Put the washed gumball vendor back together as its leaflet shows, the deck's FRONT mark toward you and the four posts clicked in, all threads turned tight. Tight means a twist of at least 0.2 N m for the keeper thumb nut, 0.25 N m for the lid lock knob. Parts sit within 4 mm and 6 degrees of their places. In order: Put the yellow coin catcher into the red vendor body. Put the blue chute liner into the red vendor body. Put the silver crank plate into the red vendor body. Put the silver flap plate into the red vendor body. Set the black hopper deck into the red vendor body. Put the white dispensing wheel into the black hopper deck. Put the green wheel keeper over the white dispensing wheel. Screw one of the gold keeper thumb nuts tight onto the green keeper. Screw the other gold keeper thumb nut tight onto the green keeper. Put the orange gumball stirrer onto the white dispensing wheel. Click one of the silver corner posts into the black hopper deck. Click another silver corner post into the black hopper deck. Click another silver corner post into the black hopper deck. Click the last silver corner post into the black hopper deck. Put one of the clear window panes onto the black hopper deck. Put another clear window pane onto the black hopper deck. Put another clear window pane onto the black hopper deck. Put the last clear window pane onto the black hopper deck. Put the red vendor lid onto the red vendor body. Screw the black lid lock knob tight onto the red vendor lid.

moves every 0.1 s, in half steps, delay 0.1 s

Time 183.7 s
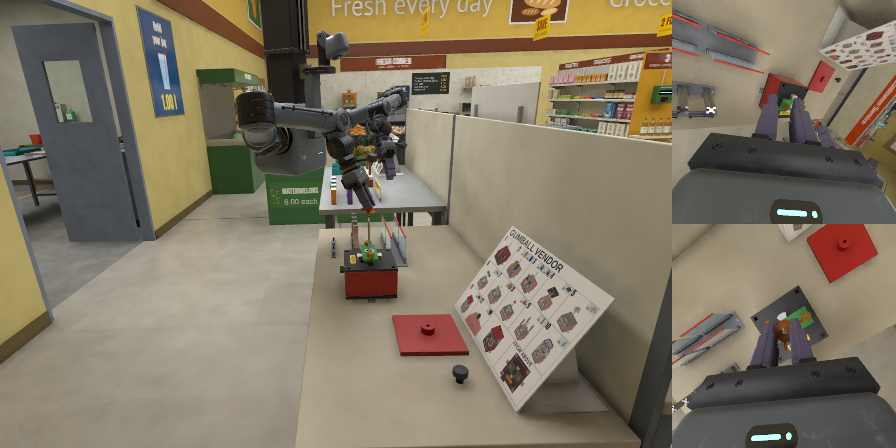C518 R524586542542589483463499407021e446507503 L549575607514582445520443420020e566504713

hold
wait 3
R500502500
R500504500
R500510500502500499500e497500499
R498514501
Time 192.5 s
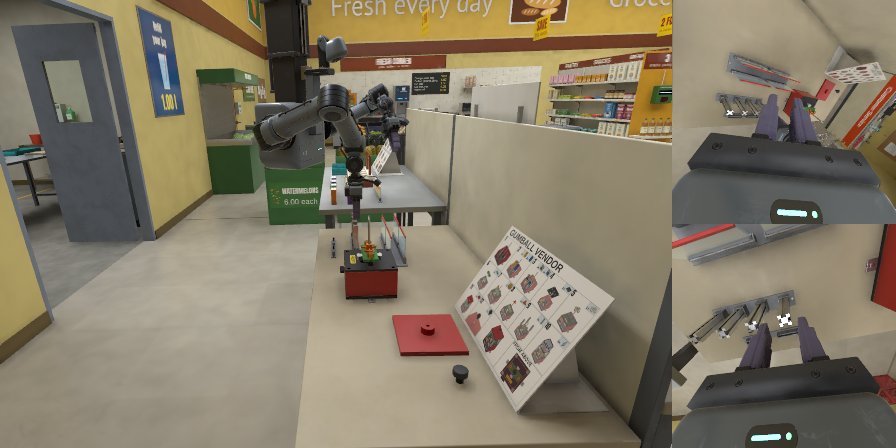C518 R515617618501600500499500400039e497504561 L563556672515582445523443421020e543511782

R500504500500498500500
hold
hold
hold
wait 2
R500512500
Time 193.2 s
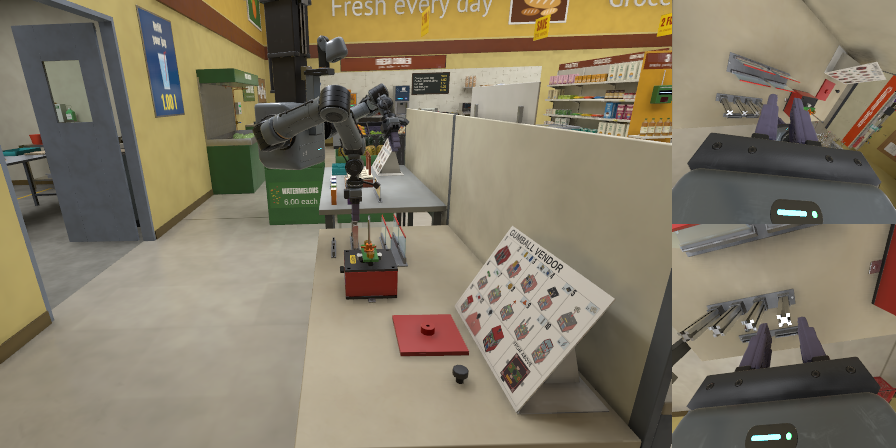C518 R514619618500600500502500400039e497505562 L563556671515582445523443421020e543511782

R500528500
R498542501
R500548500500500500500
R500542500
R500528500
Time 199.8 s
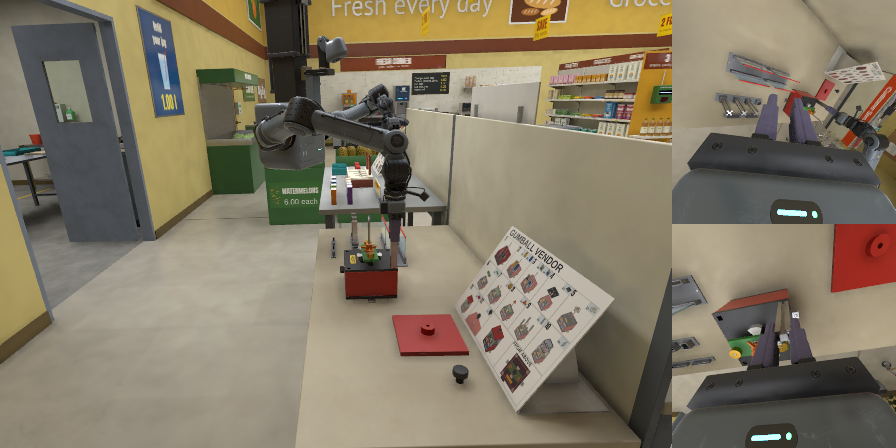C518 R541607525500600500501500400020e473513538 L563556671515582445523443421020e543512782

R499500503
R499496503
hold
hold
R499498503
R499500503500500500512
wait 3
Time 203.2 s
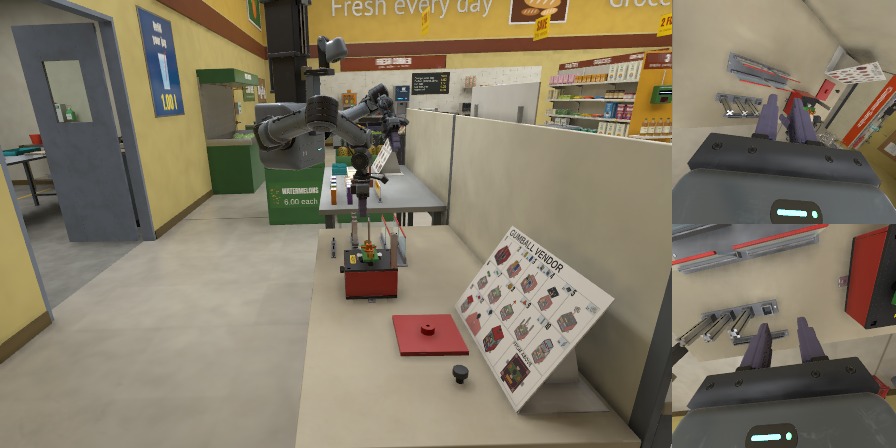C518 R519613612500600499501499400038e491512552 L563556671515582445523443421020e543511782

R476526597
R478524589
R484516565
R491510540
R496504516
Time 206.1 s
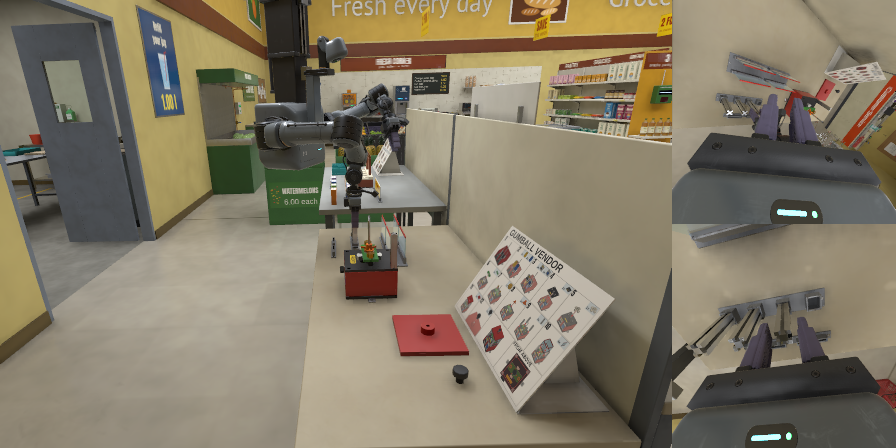C518 R514631633500600500501500400038e507527569 L563556671515582445523443421020e543512782

hold
hold
hold
hold
hold
R500478500
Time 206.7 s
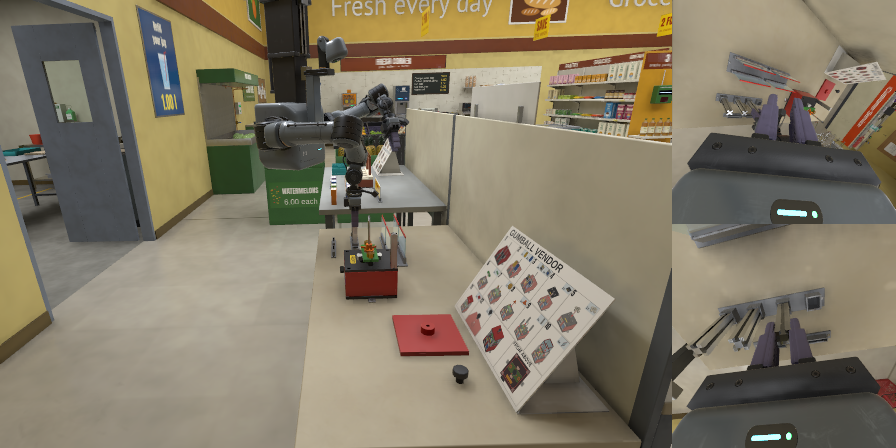C518 R514631633500600500501500400020e507527569 L563556671515582445523443421020e543512782

R501456497
R499438482e482448481
R498428464
R495438436
R493454412
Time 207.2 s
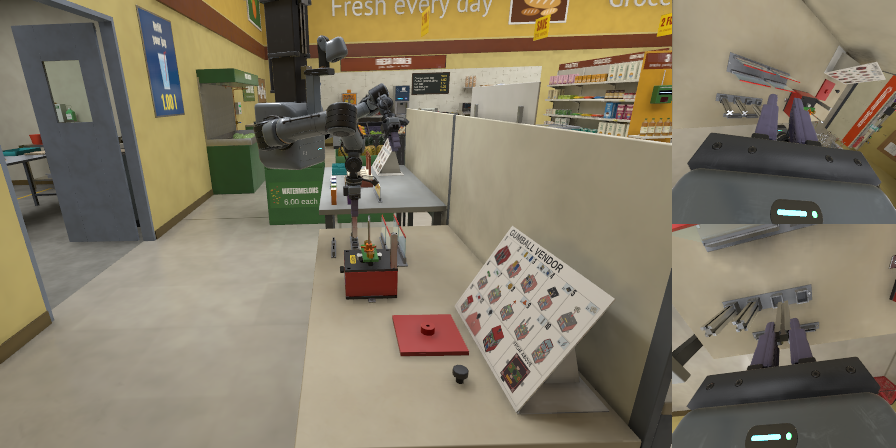C518 R513615625500600500501500400020e499515560 L563556672515582445523443421020e543511782

R491462401
R490464399
R492464398e405474435
R491464397
R491464397
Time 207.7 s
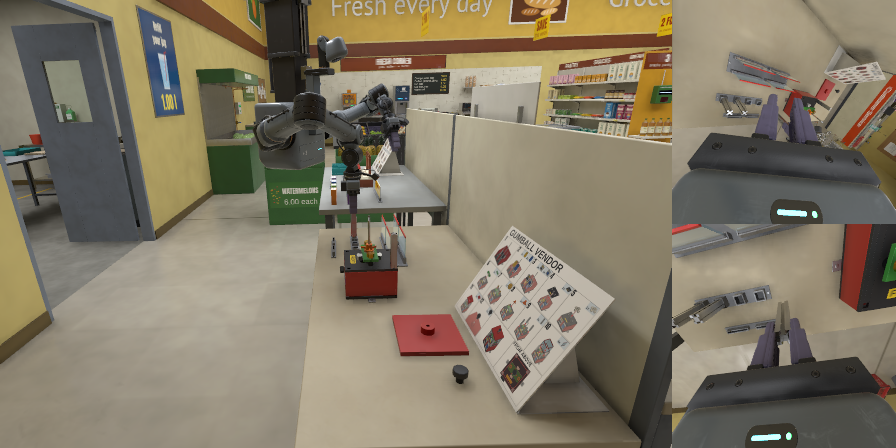C518 R511605596500600501501501400020e473508540 L563556671515582445523443421020e543511782

R492464398
R492464398e411482473
R492464398e417476484
R492464398e425490486
R491466397e433504488
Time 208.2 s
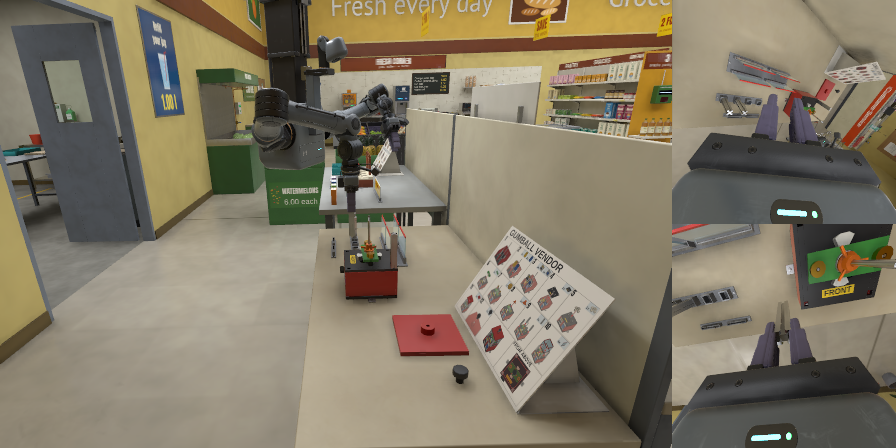C518 R509596570500600501501501400020e452505533 L563556671515582445523443421020e543512782

R491476397e443510489
R493486396e456514491
R493504396e465518492
R492524398e475522493
R492538406e485520495
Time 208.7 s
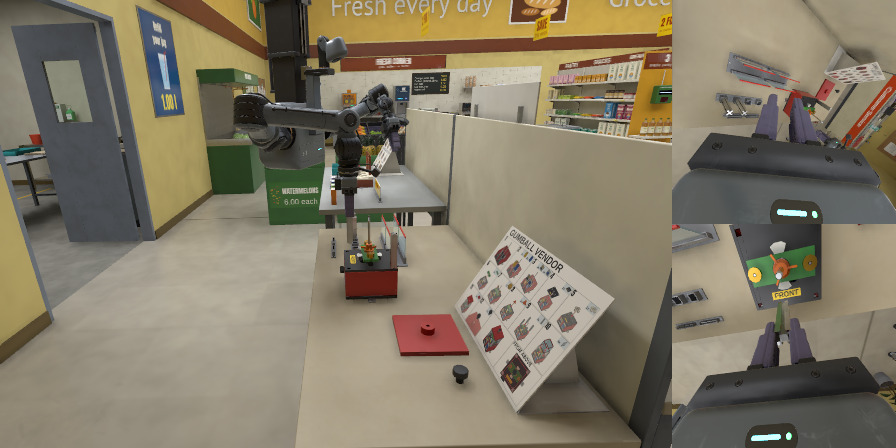C518 R507593541500600501501501400020e437509530 L563556671515582445523443421020e543511782

R493544416e493518495
R497540439e499524494
R499534466
R499520487
hold
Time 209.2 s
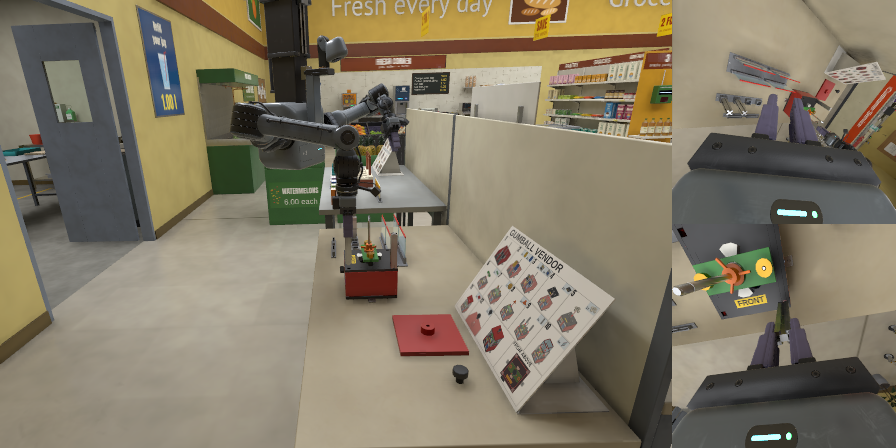C518 R505603524500600501501501400020e435514528 L563556671515582445523443421020e543511782

hold
R503500501
hold
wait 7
R500500500
R500504500
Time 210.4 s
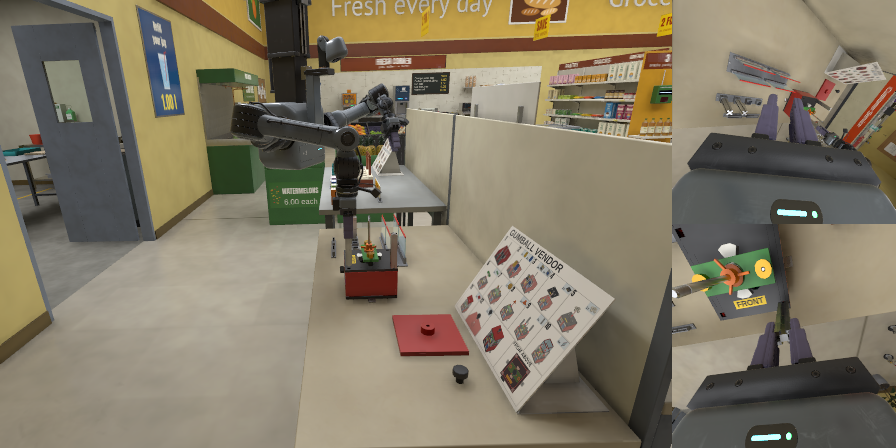C518 R505603525500600500501500400020e435515528 L563556671515582445523443421020e543511782

R498508501
R498510501
R500512500
R500514500
R500516500
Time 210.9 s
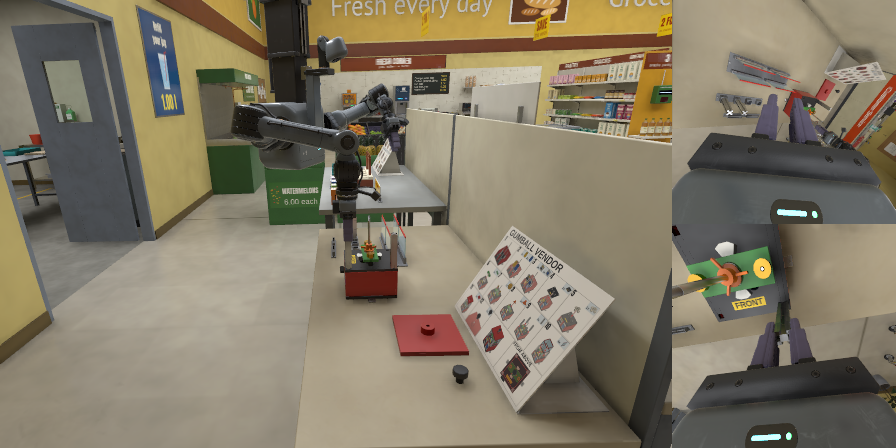C518 R505606525500600500501500400020e435516528 L563556671515582445523443421020e543511782

R500518500
R500518500
R498522501
hold
hold
R498512501
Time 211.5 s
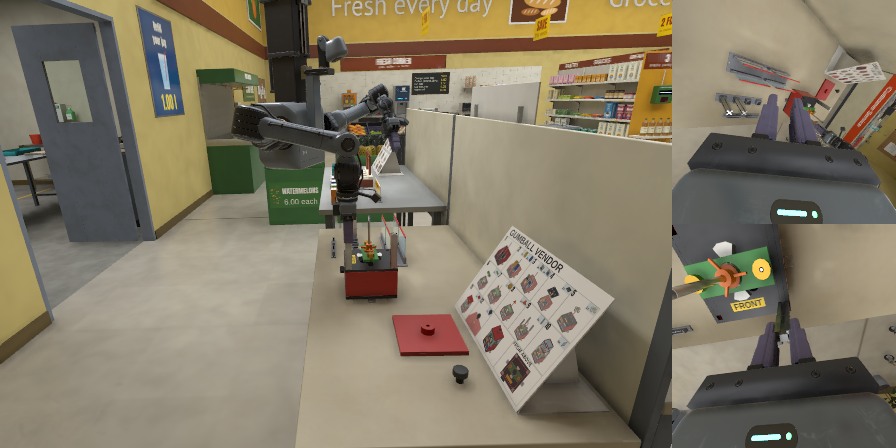C518 R505607525500600500501500400020e436516528 L563556671515582445523443421020e543511782

R498504501
R500500500
R500498500
hold
R500496500
hold
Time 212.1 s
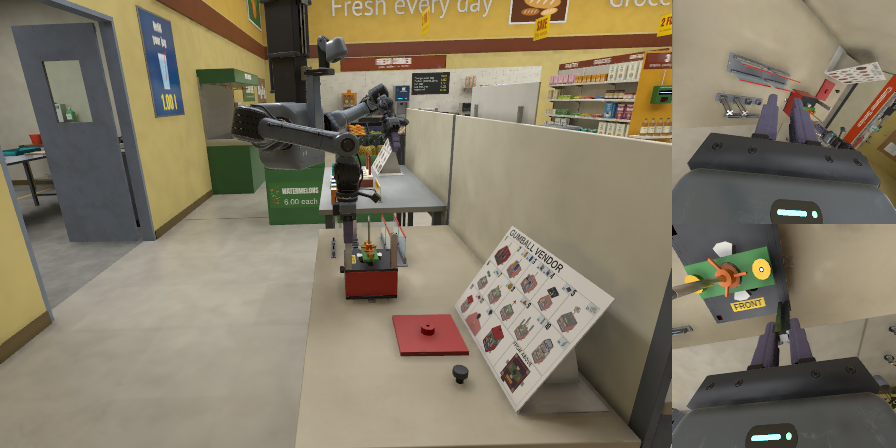C518 R505607525500600500501500400020e435516528 L563556672515582445523443421020e543511782

hold
R500498500
R500500500500500500512
R500502500
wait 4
R500484500
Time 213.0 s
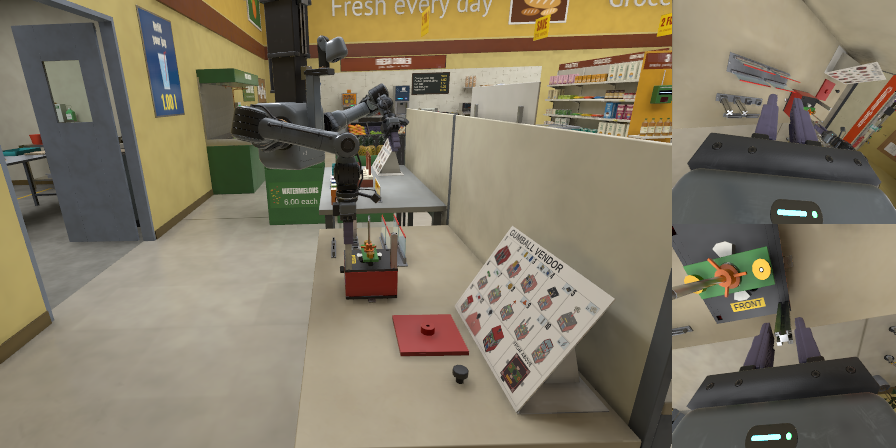C518 R505608525500600500501500400032e436516528 L563556671515582445523443421020e543511782

R499468503
R501452513
R502446531
R506460561e503478505
R506486587e515480505
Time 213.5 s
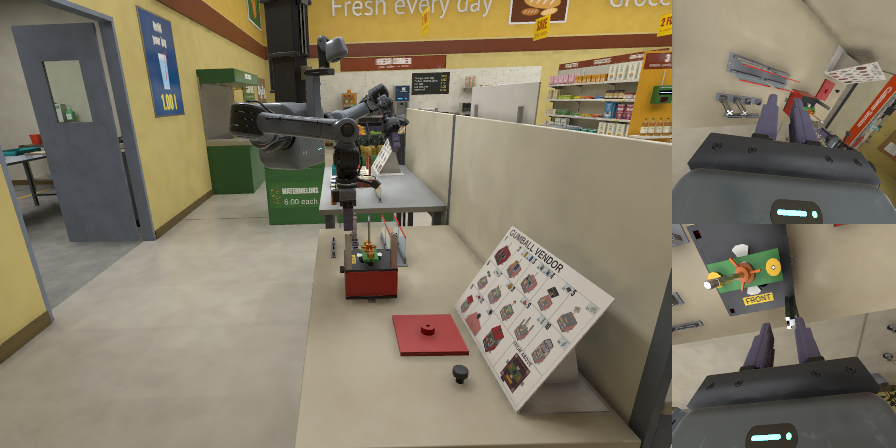C518 R506596532500600500501500400032e434512529 L563556671515582445523443421020e543512782

R507504600
R506514603500500500506
R507520604
R507522604
R509522603e564484514
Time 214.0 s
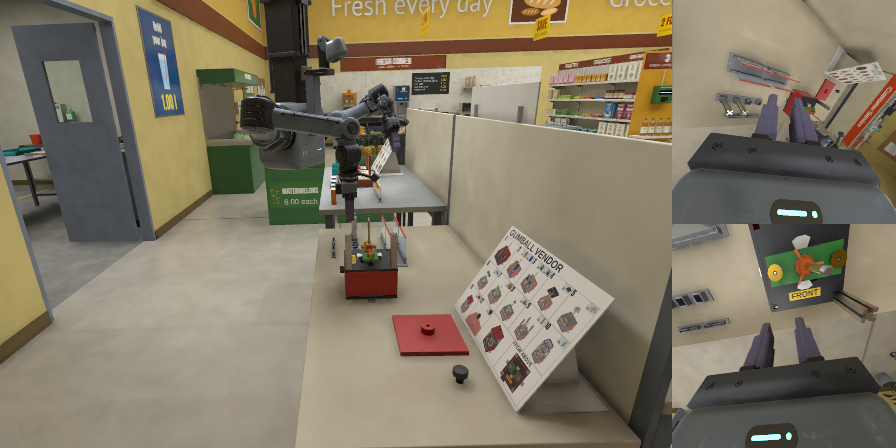C518 R507599558500600499501499400033e442510529 L563556671515582445523443421020e543511782

R509522603
R507524604
R507524604
R509522603
R509522603e594498547
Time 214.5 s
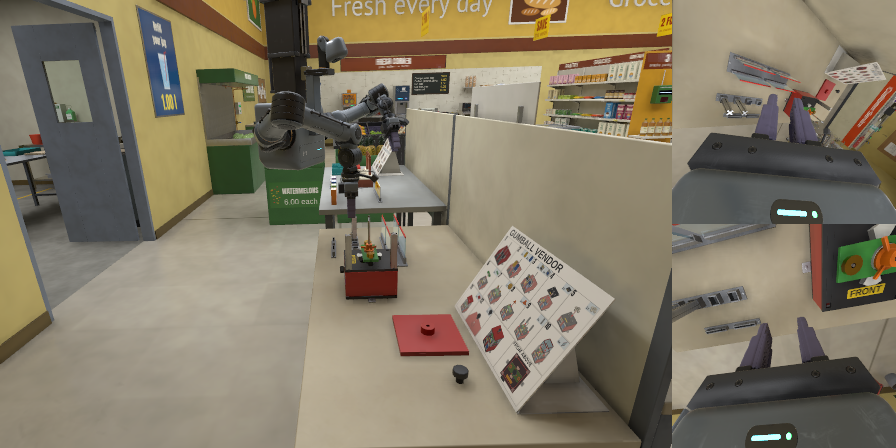C518 R509606587500600499501499400038e463508535 L563556671515582445523443421020e543511782

R507522604e597502555
R507522604e594506563
R507524604e591512570
R509524603e587516579
R509522603
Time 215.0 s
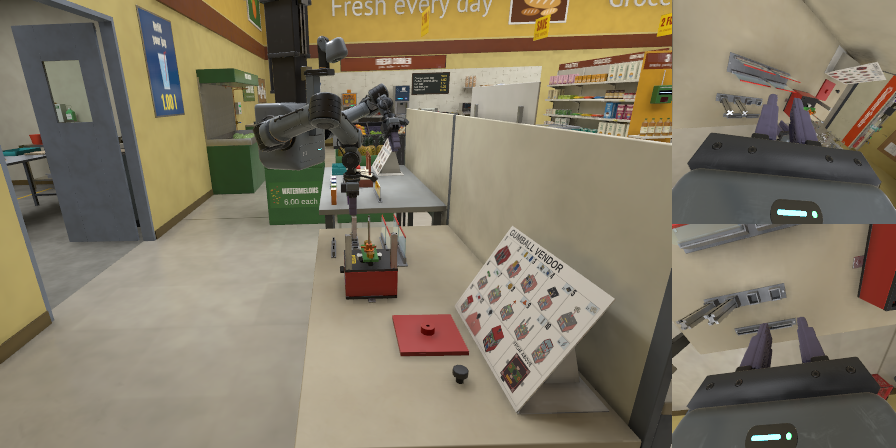C518 R512612616500600499501499400038e490509552 L563556671515582445523443421020e543512782

R507522604
R507520600
R506520591
R504516567
R502508540
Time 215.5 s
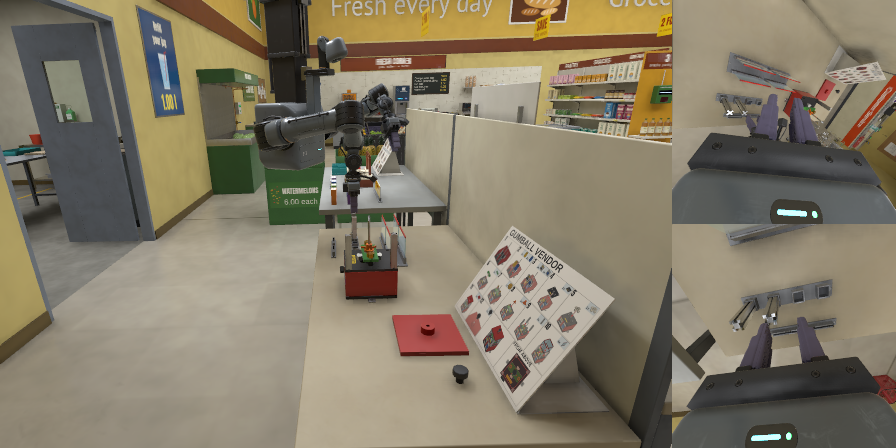C518 R514618644500600500502500400038e509516576 L563556672515582445523443421020e543512782

R501504518
hold
hold
hold
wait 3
R500512500
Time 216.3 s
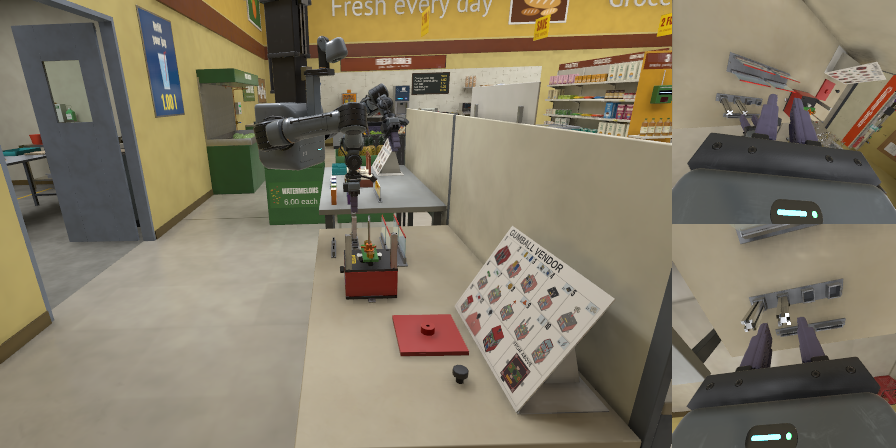C518 R514619647500600500501500400038e512517582 L563556671515582445523443421020e543512782

R500528500501500502500
R500544500e507524508
R501550502
R500540500
R498528501
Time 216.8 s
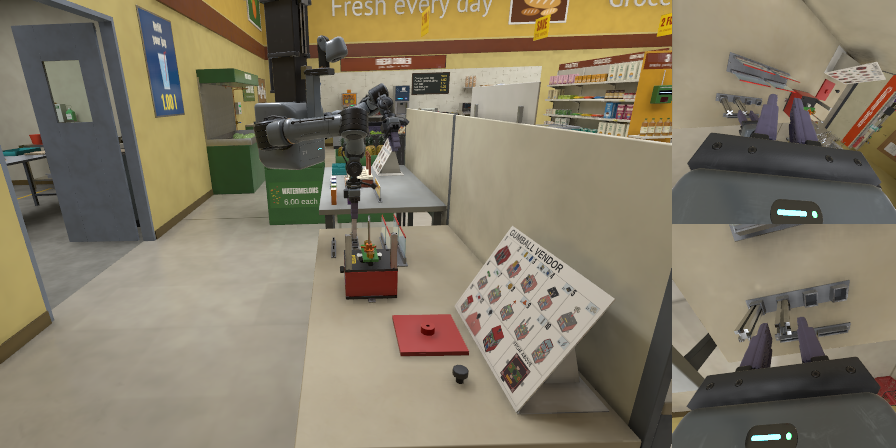C518 R514629647499600500501500400038e513524583 L563556671515582445523443421020e543511782

R500514500
hold
hold
R500498500500500500463
hold
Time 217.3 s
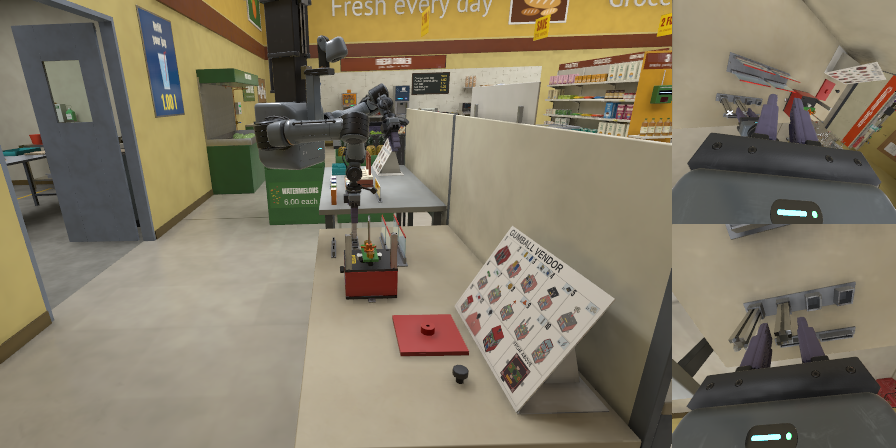C518 R514631647499600500501500400038e514525584 L563556671515582445523443421020e543511782

R500500500
hold
hold
hold
hold
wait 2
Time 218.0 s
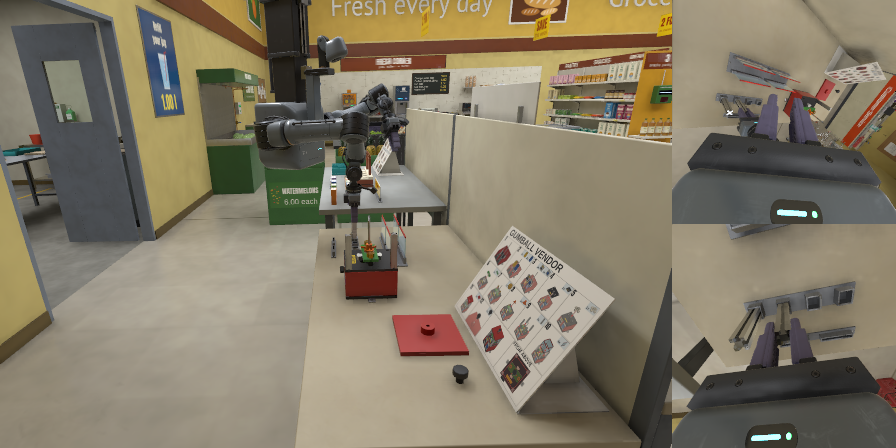C518 R514631647499600500501500400020e514525584 L563556671515582445523443421020e543511782

hold
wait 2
R500486500
R501468497
R503448489
R506434478
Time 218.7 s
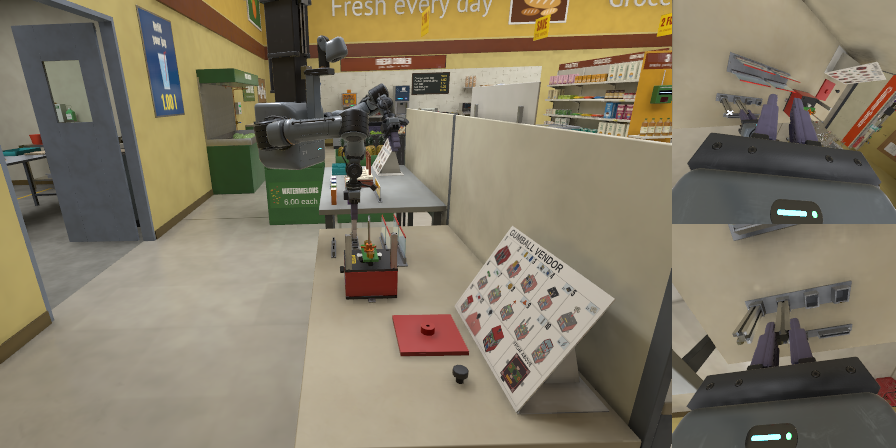C518 R514626647499600500502500400020e513523583 L563556672515582445523443421020e543511782

R514440453
R523456429
R528468412
R528474405
R530476404e443474434
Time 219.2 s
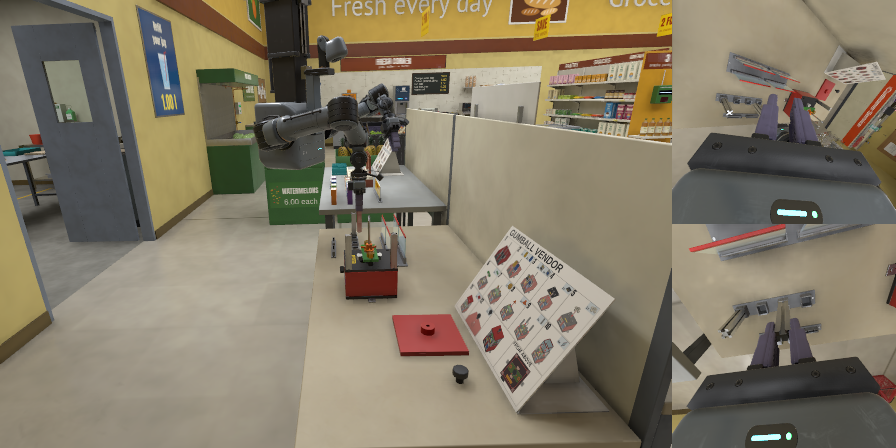C518 R519613629499600500501500400020e504512567 L563556671515582445523443421020e543511782

R532476403
R530476404
R529478402
R529478402
R529476402
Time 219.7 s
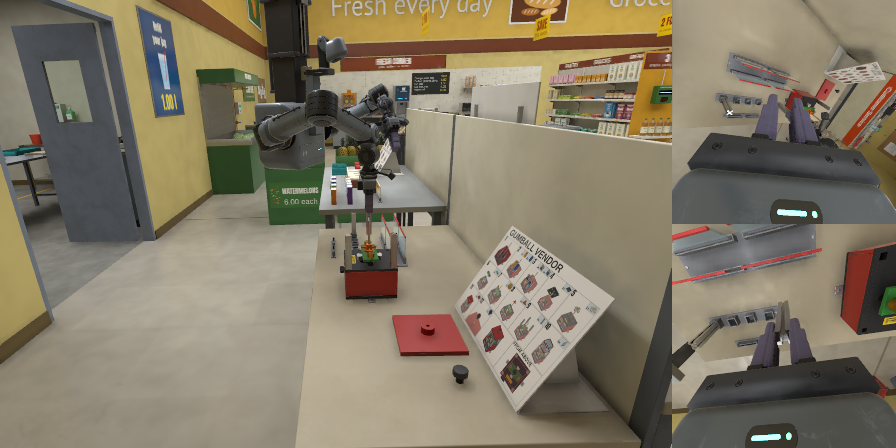C518 R529606599499600501502501400020e485507548 L563556671515582445523443421020e543512782

R532476403e458484476
R532476403
R530478404
R528482405
R526494413
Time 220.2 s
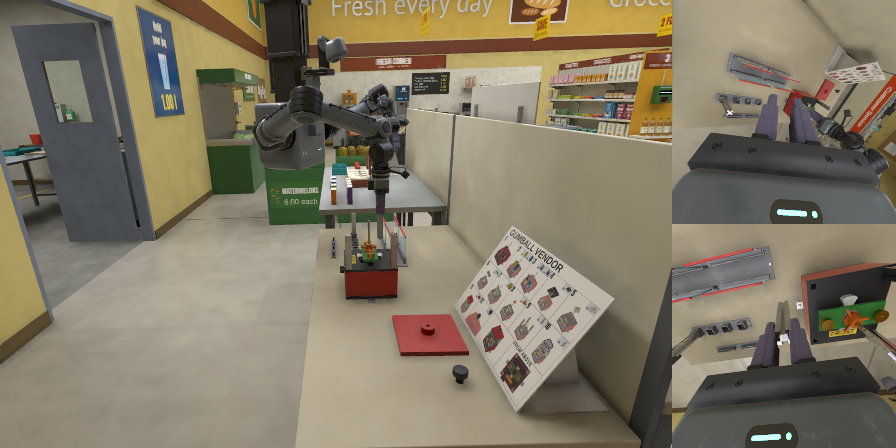C518 R537600572499600501502501400020e475504542 L563556671515582445523443421020e543512782

R523508429
R515516454
R506516478
R503510494
hold
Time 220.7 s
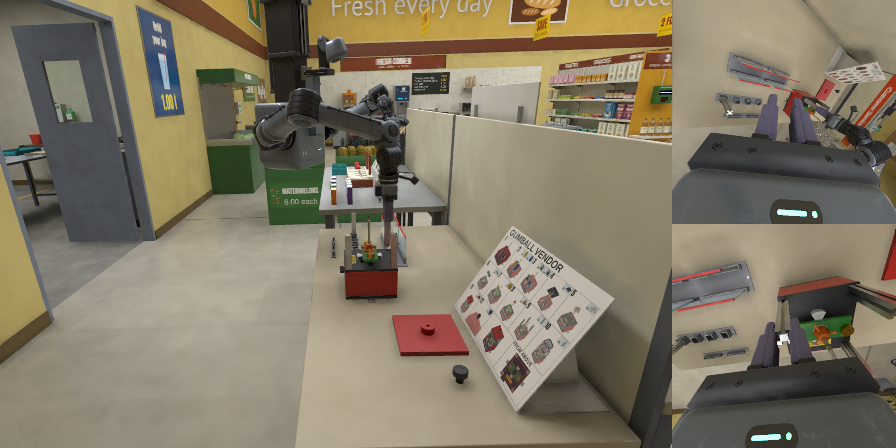C518 R540603561499600500502500400020e475507541 L563556672515582445523443421020e543512782

hold
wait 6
R500500500
R500502500
R500506500
R500508500
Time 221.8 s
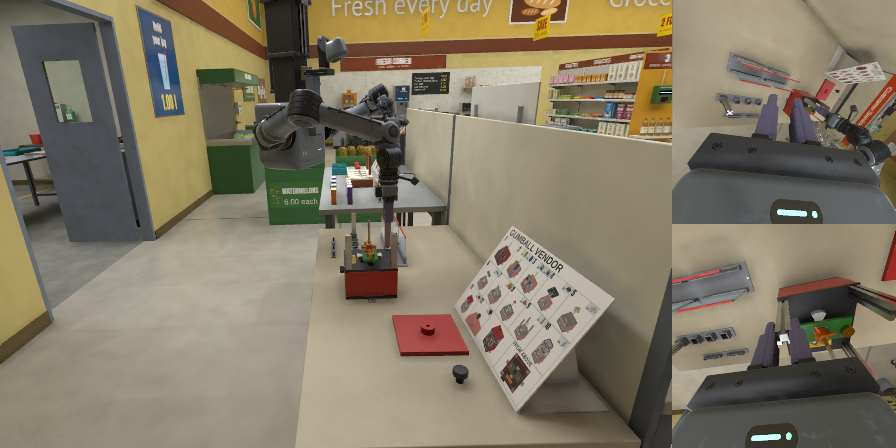C518 R541603561499600500501500400020e475507541 L563556671515582445523443421020e543512782

R501510502
R500512500
R500512500
R500514500
R500516500
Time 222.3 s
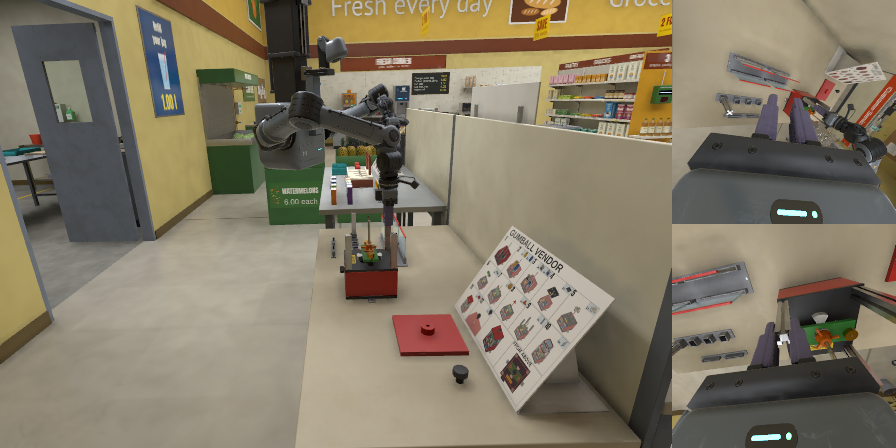C518 R541607561499600500501500400020e476509541 L563556671515582445523443421020e543512782

R500518500
R498522501
R498522501
hold
hold
R497512502e501498502
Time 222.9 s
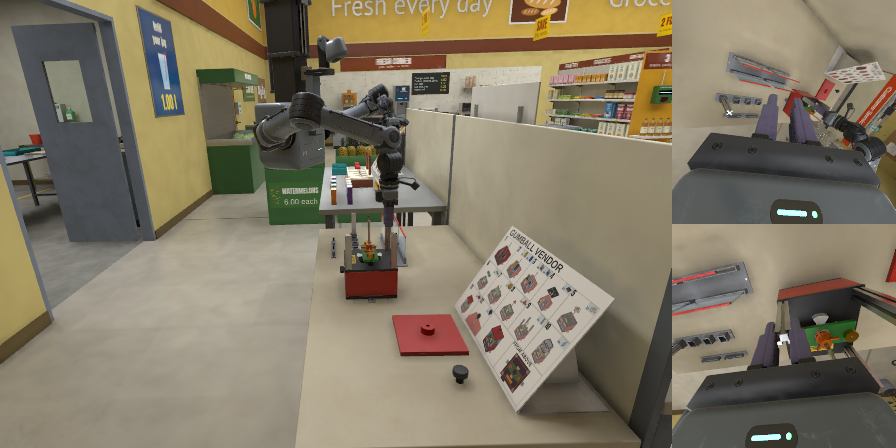C518 R541607561499600500502500400020e476509541 L563556671515582445523443421020e543512782

R497504502
R498500501
R500496500
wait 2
R500498500
R500500500500500500512
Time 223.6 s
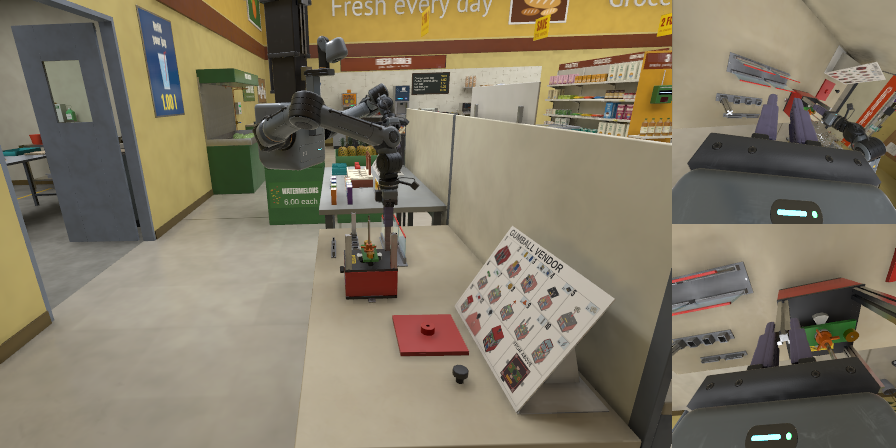C518 R541607561499600500502500400020e476508542 L563556671515582445523443421020e543512782

hold
hold
hold
hold
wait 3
R500482500
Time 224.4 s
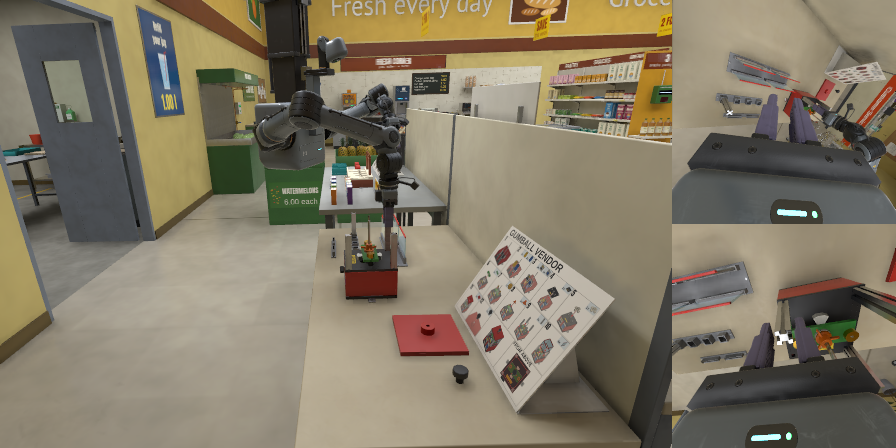C518 R541607561499600500502500400032e476508542 L563556671515582445523443421020e543512782

R499460505
R495448519
R489450541
R480468569
R475492593500500500506
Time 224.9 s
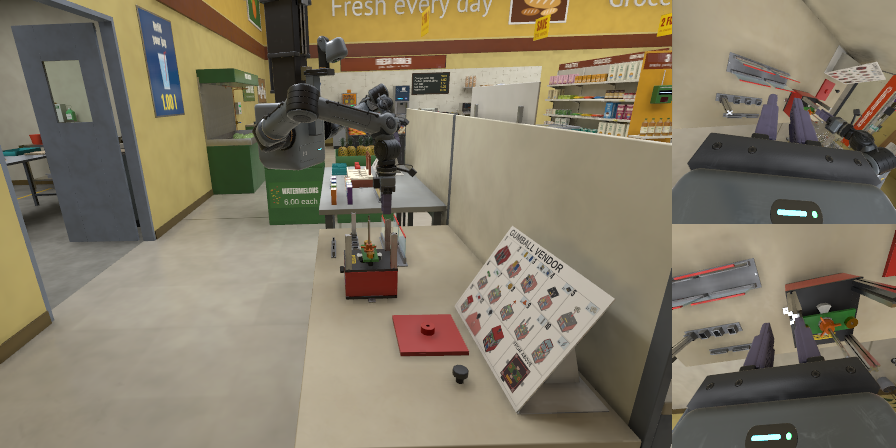C518 R539596568500600500501500400032e474503542 L563556671515582445523443421020e543512782

R473510601
R474518603e535498524
R473524601
R473528601
R471530602
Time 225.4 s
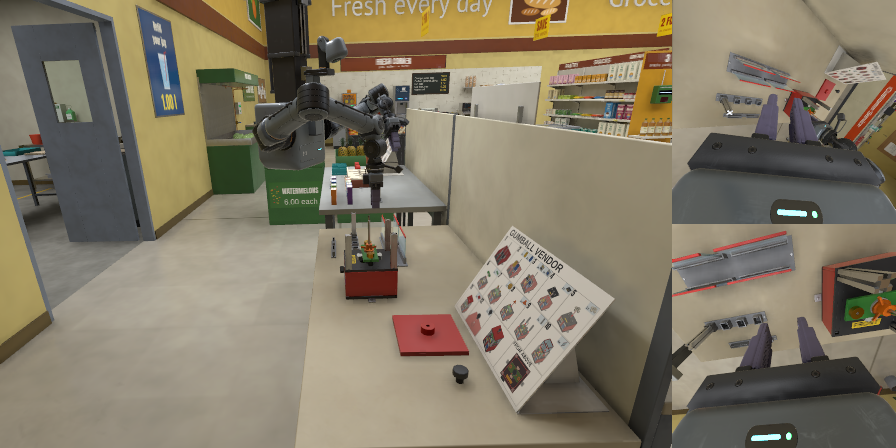C518 R531601599500600500501500400038e484503549 L563556671515582445523443421020e543512782

R473528601
R474528603
R473530601e561514562
R473530601
R473528601
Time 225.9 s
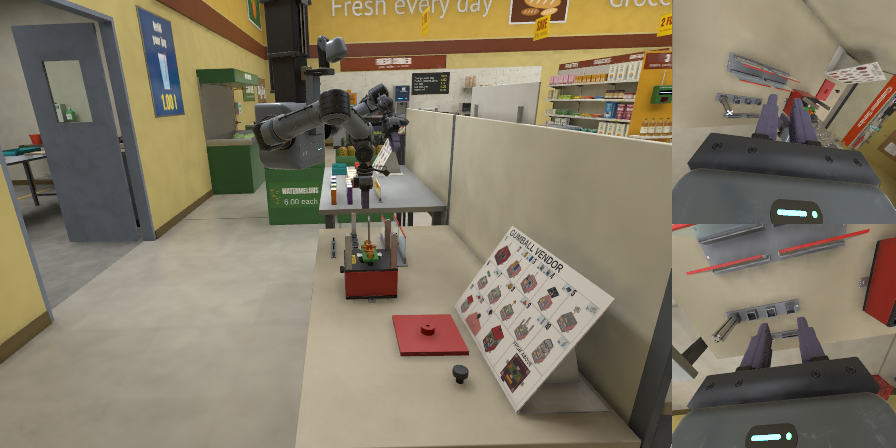C518 R524608624500600500501500400038e497507561 L563556671515582445523443421020e543511782

R471528602
R473528601
R474528598
R475526593
R480522574
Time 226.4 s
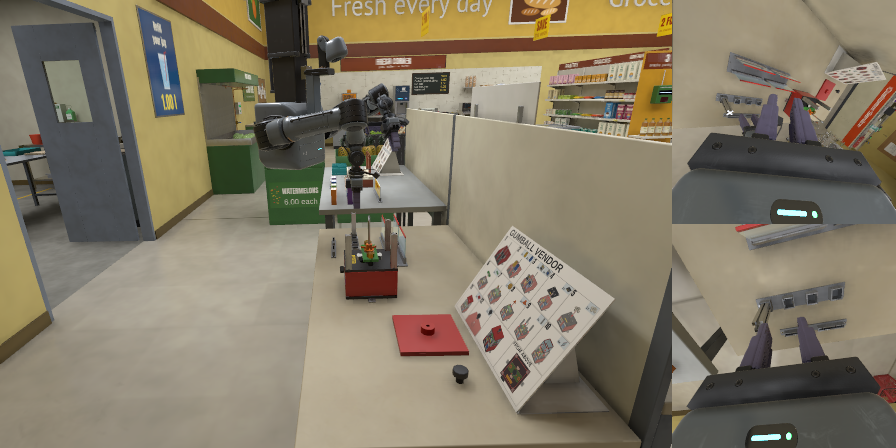C518 R516616653500600500502500400038e512514584 L563556671515582445523443421020e543511782

R487514549
R493506525
hold
hold
hold
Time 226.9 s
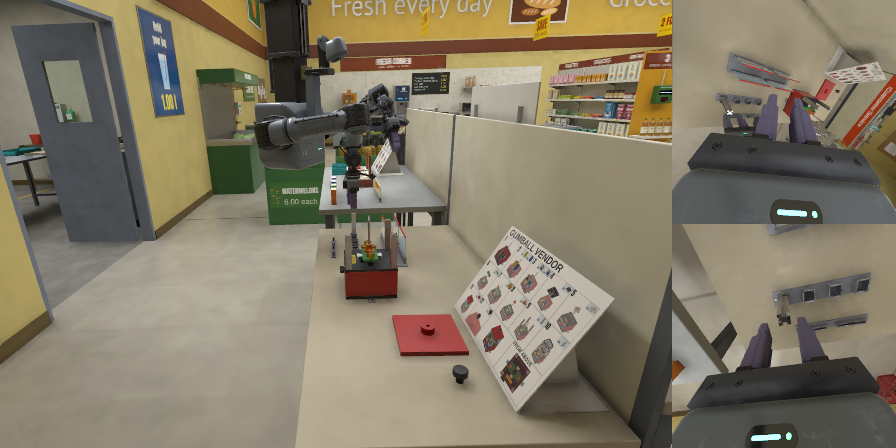C518 R513619662500600500501500400038e516518596 L563556671515582445523443421020e543511782

hold
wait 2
R500514500
R500530500e503512505
R500542500
R500548500
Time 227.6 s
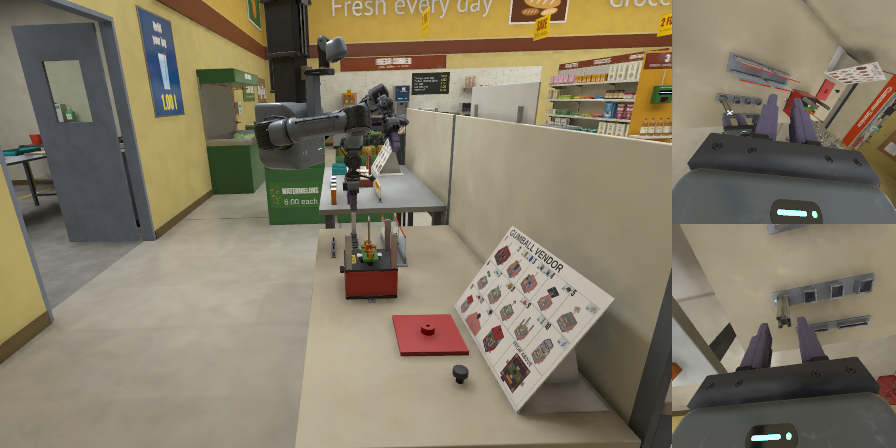C518 R513622662500600500502500400038e516520596 L563556671515582445523443421020e543512782

R500542500
R502528499
R500514500
hold
hold
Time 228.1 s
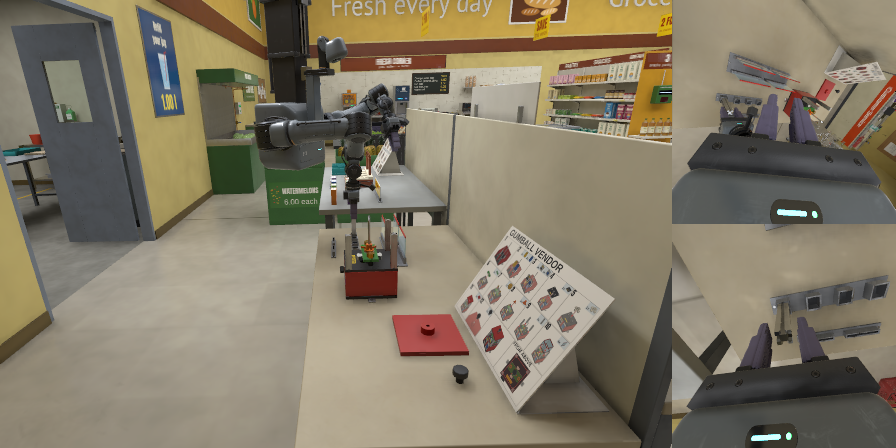C518 R514631662500600500502500400038e517526598 L563556671515582445523443421020e543512782

R500500500500500500463
hold
hold
hold
hold
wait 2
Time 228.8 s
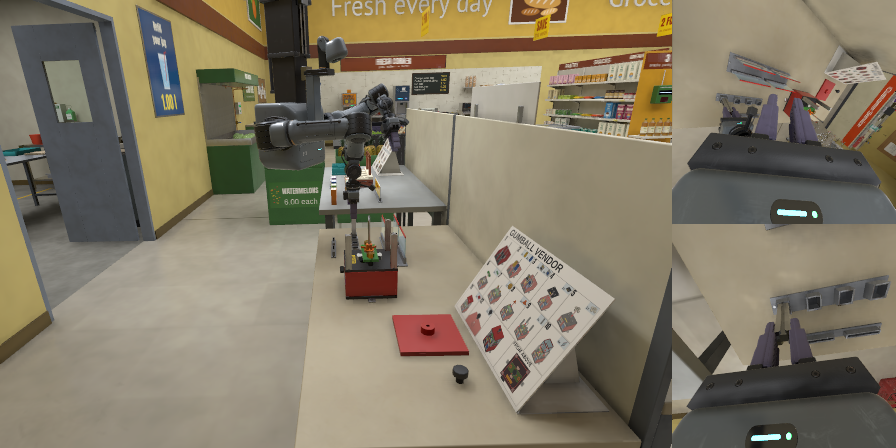C518 R513632662500600500502500400020e517526598 L563556671515582445523443421020e543512782

hold
R500484500
R499466498500498500500
R501448490500496500500
R500436479500492500500
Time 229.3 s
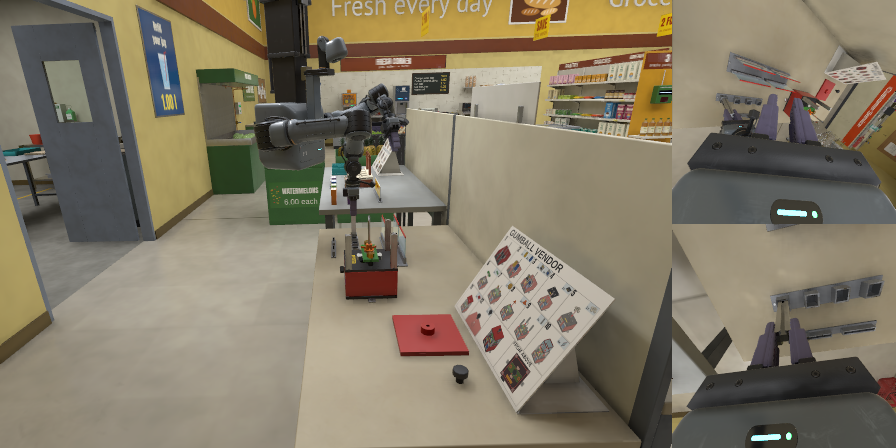C518 R513625661500600500503500400020e516521596 L563556672515582445523443421020e543512782

R497444458500482500500
R493462437498472501500
R493476423498466501500
R492482419500464500500e464468426
R494484418500464500500e459468425
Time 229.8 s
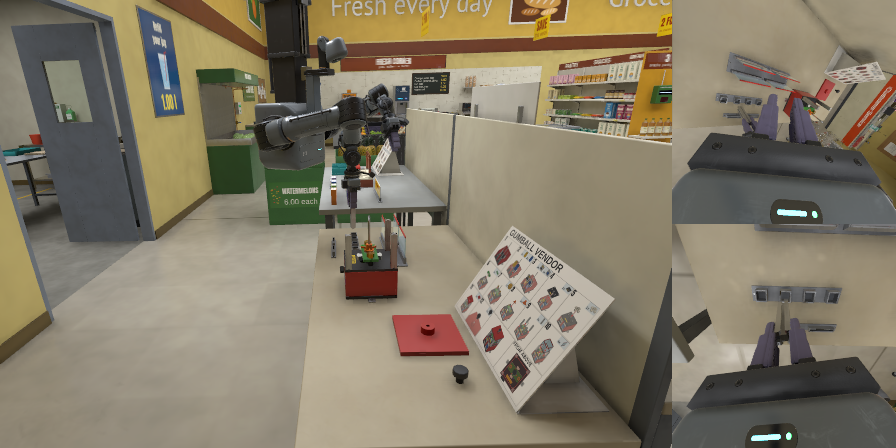C518 R512615646500600500526500403020e511513583 L563556672515582445523443421020e543512782

R494482418500464500500e453472428
R492482419500464500500
R492484419498464501500
R491484417498464501500
R492482419500464500500
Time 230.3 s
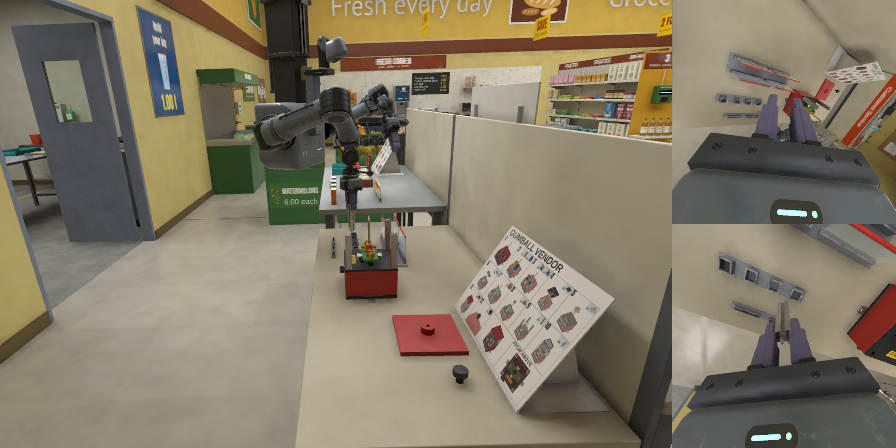C518 R510610621500600500561500420020e494505558 L563556672515582445523443421020e543512782

R493482416500462500500
R493484416498462501500e427482445
R492484419498464501500e426484453
R493482421500464500500e423490455
R494482418500464500500
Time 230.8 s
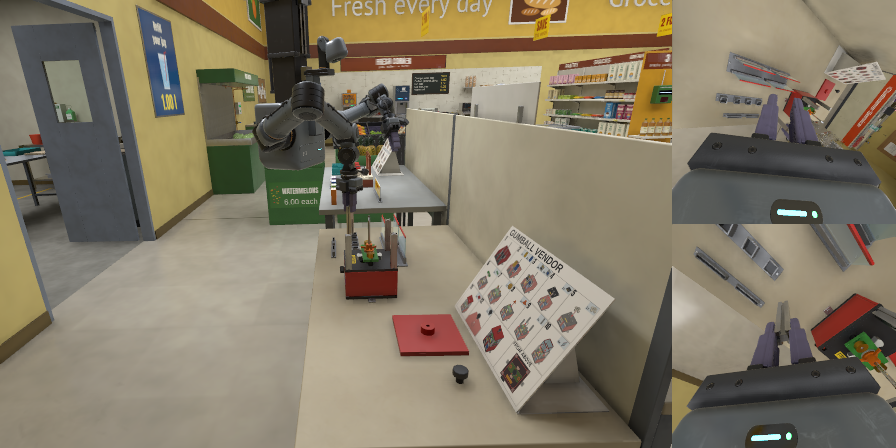C518 R508605600500600500583500444020e477502545 L563556672515582445523443421020e543512782

R493482416498464501500
R491484417498462501500
R492484419500462500500
R494486418500464500500
R493488421500464500500e440506484
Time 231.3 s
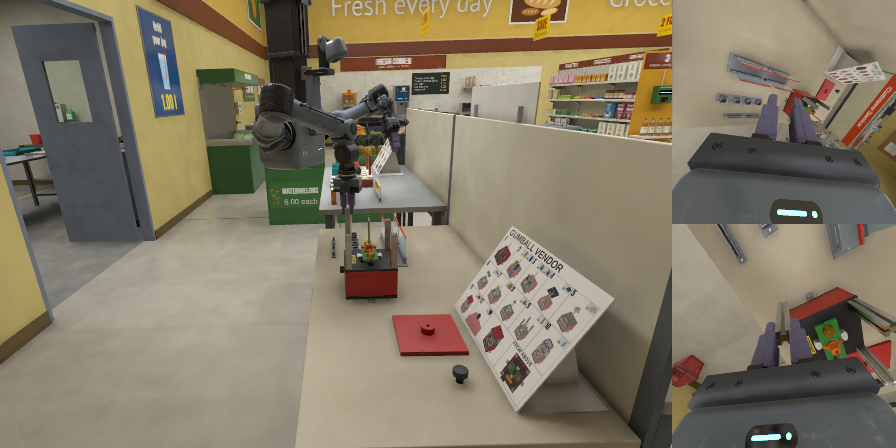C518 R506601577500600500597500476020e455503535 L563556672515582445523443421020e543512782

R495500427498466501500
R494512439498472501500
R496518461500482500500
R498516480499492498500
R500510493
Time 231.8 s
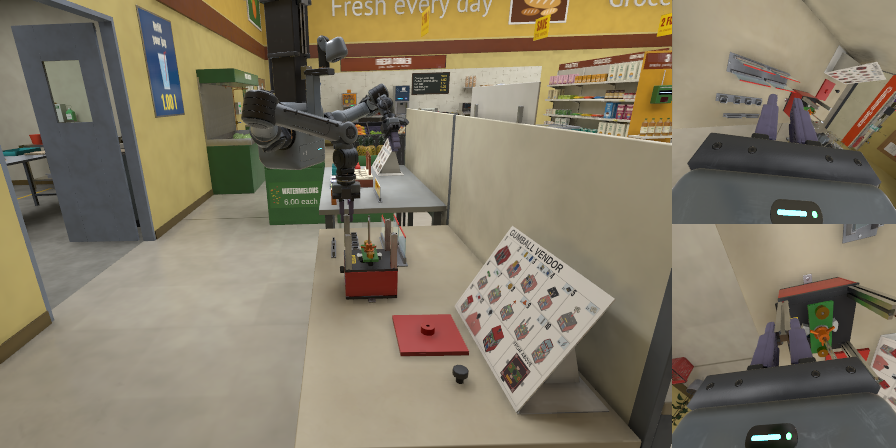C518 R505603561500600500600500501020e443506531 L563556671515582445523443421020e543511782

hold
hold
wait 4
R501500502
R501502502501498502500
R501504502
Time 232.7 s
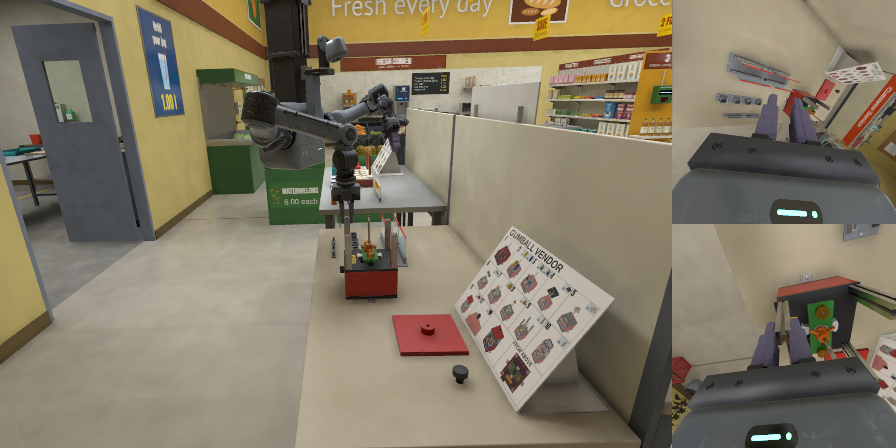C518 R505604560500600500600500501020e443507531 L563556671515582445523443421020e543511782

R501506502
R500510500
R500512500
R500512500
R500514500
